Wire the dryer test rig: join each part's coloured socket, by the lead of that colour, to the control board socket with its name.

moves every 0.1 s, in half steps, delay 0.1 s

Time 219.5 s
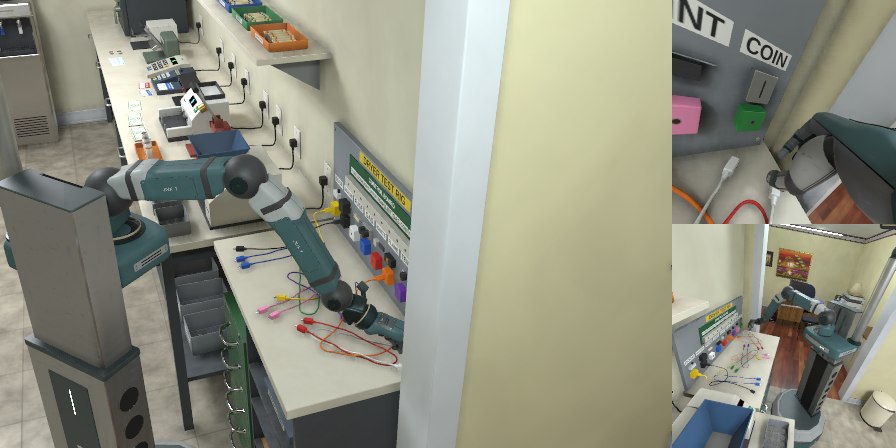C530 R542781592534593515585476453012t515528624i515566625m506544574e448669604

R500498502482486505500
R500498502482486505500
R500496502482486505500
R498496500482486505500
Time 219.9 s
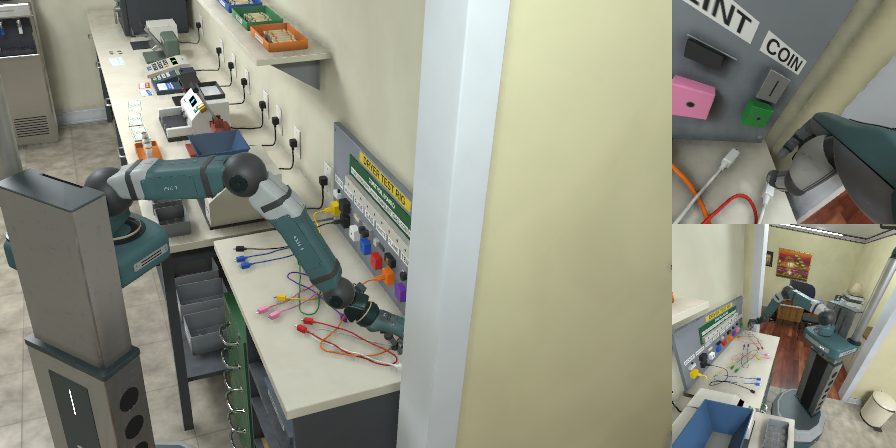C530 R542781591530595506590474466012t515528624i515566625m506544574e448668605

R498496500483486507500
R500496502483486507500
R500496502482486505500
R500498502482484505500
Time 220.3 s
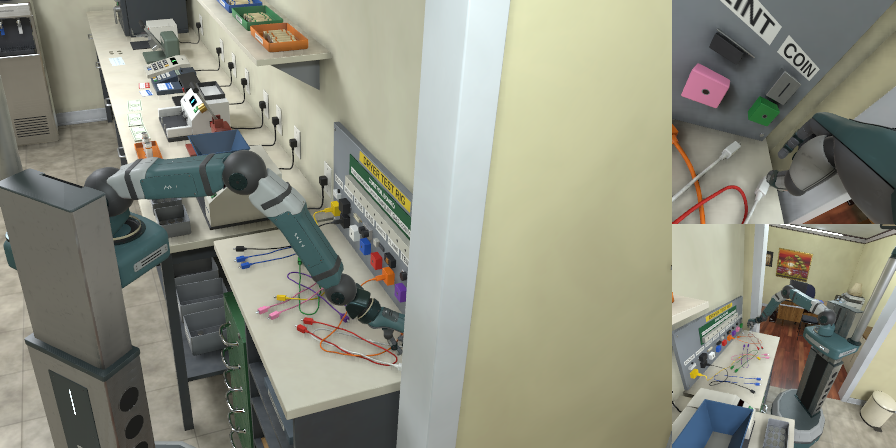C530 R542780591526597497594474480012t515528624i515566625m506544574e447667605

R498498502482484505500
R498496502482484505500
R498496500482484505500
R500498500482484505500
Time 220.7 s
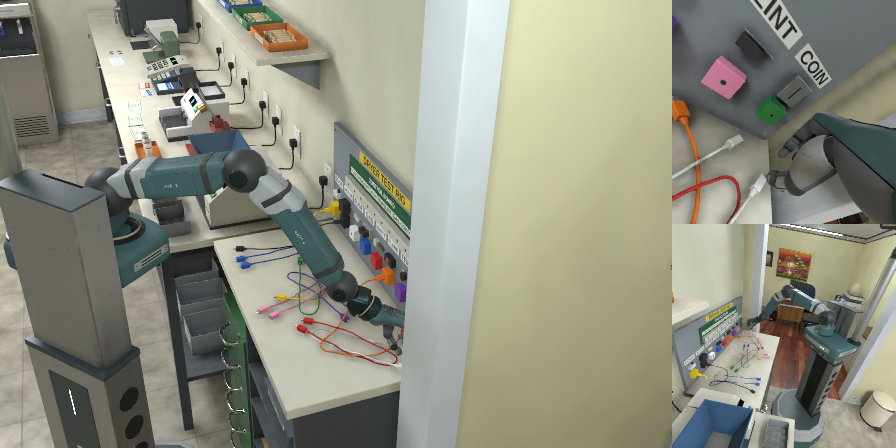C530 R541779591523596487597476494012t515528624i515566625m506544574e447666606

R500498500482484505500
R498498500483484507500
R498498502483484507500
R498498502482484505500
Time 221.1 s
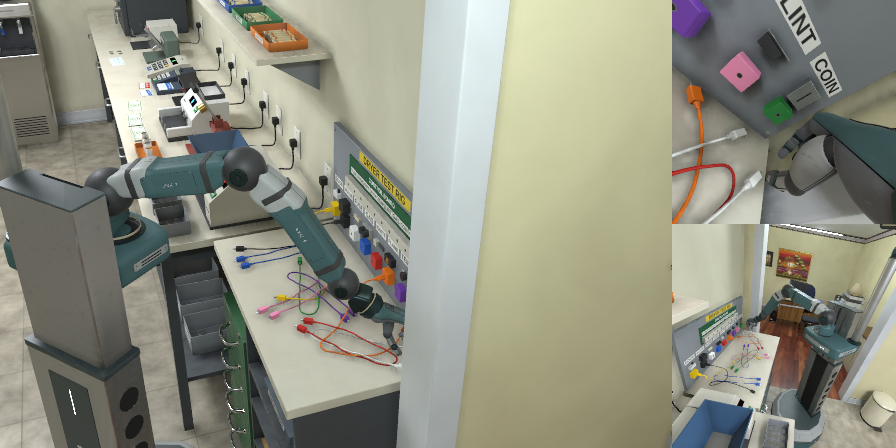C530 R541779591521595477598480509012t515528624i515566625m506544574e447665606

R498498500482484505500
R498498500481482505500
R498498500481482505500
R498498502481482505500
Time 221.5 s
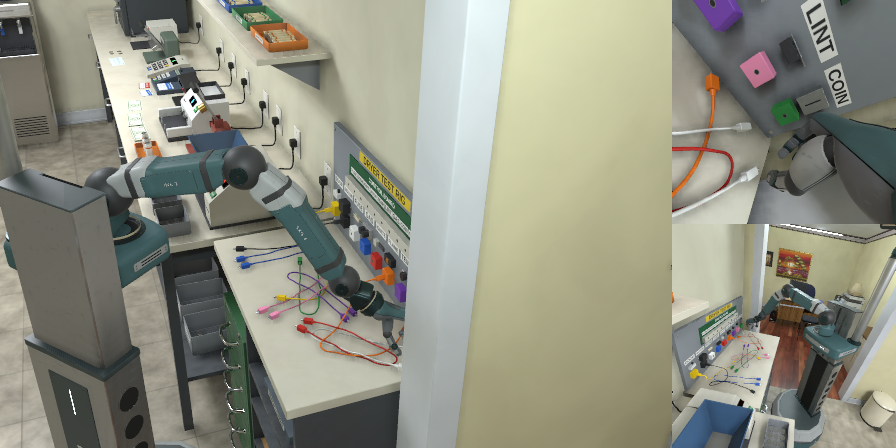C530 R541779590522592466596486524012t515528624i515566625m506544574e447665607

R498498502482482505500
R498500500482482505500
R498500500481482505500
R498500500481482505500
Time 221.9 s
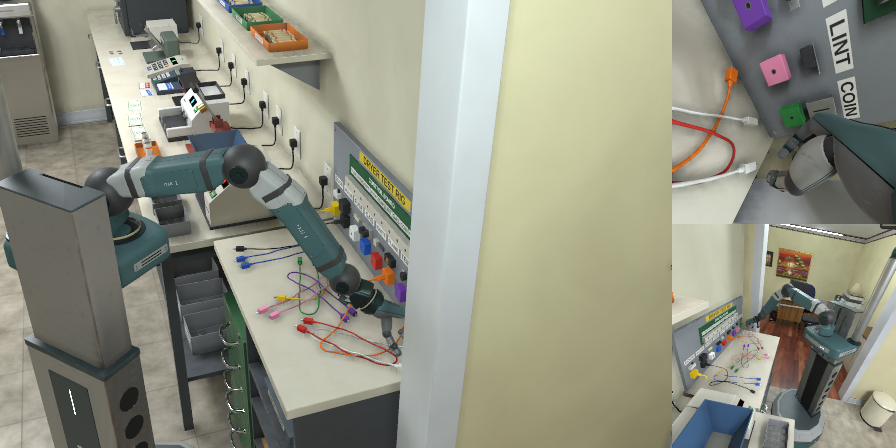C530 R540778590523588458593493536012t515528624i515566625m506544574e447665608

R498498500481482505500
R498500500481482505500
R498500500481482505500
R496502501483482507500
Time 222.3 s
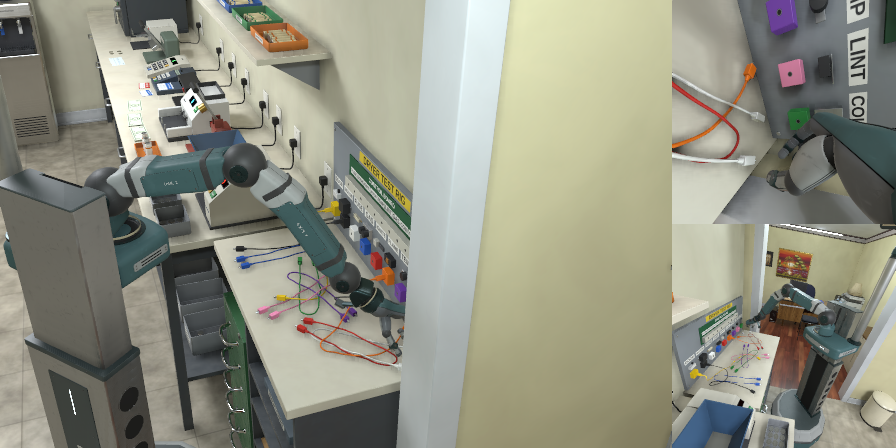C530 R540778590527582449587502549012t515528624i515566625m506544574e447664608

R496502501482482505500
R498502500481482505500
R498504500481480505500
R498504500482482505500
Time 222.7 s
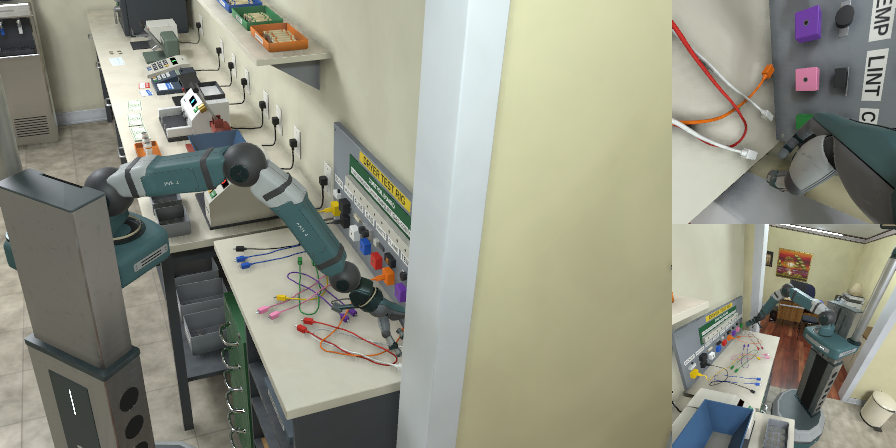C530 R540778590532574441578515561012t515528624i515566625m506544574e447664609

R498506500482482505500
R498510500482484505500
R498516500484486504500
R500522500492492501500
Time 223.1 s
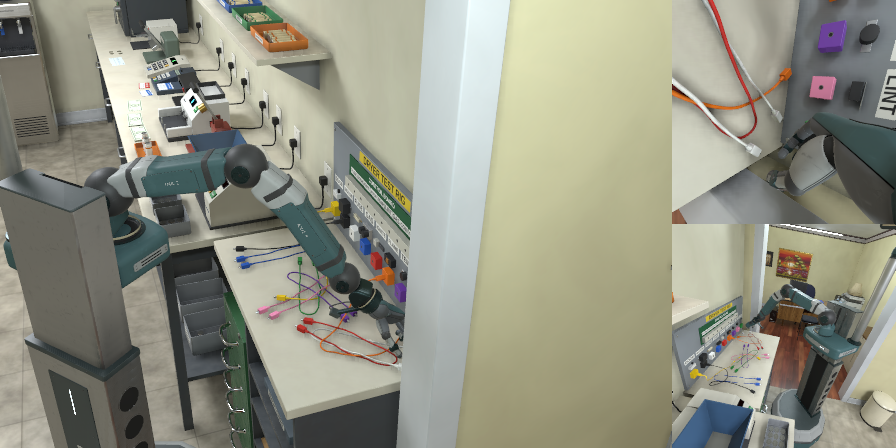C530 R540780590537568437569525568012t515528624i515566625m506544574e448666609

R500522500496496501500
R500516500
R500508500
hold
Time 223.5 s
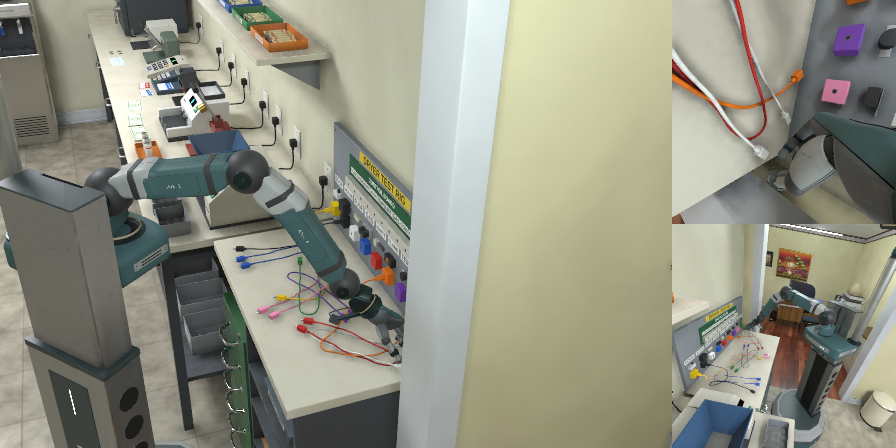C530 R540784590538567436568526568012t515528624i515566625m506544574e449669609

hold
hold
R497512505t500498500i500502500
R493522509
R493526507
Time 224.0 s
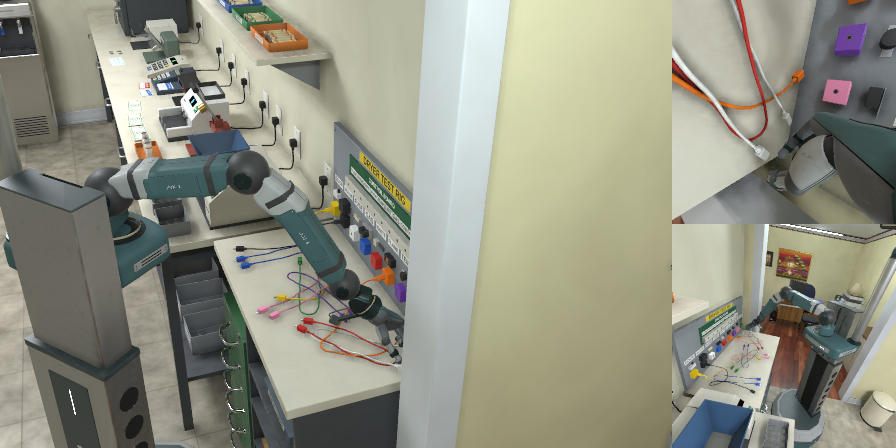C530 R539786590538567436568526568013t515527624i515566625m506544574e449671610

R497524505500500500500
R498522502
R500516502
hold
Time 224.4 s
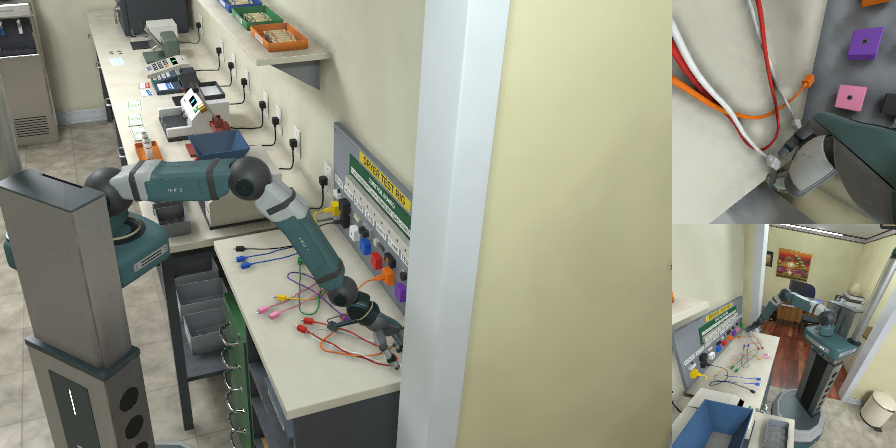C530 R539790591538567437568526569015t515526624i515567625m506544574e450674610

R498504500
hold
Ri500502500
Rt500505500i500497500
R500506500
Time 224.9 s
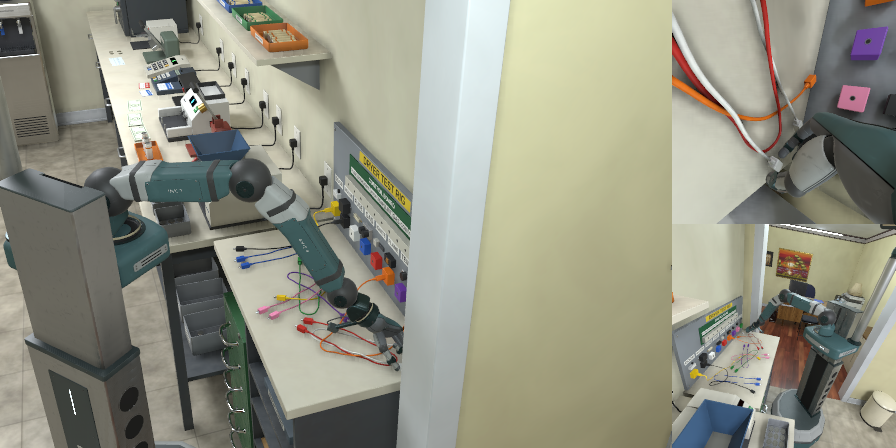C530 R539791591539567437568526569013t515527624i515566625m506544574e450674610

R500508500
Rt500504500i500497500
Ri500497500
Rt500503500i500497500
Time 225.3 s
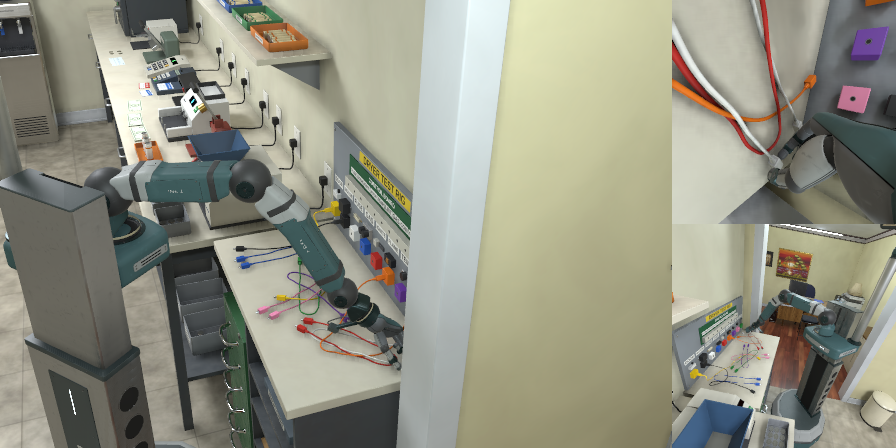C530 R539791591539567437568525569007t515532624i515563625m506544574e450675610

Rt500504500i500496500
Rt500499500i500498500
Rt501506498i501494498m500500499
Rt501512496i502488496m500500497
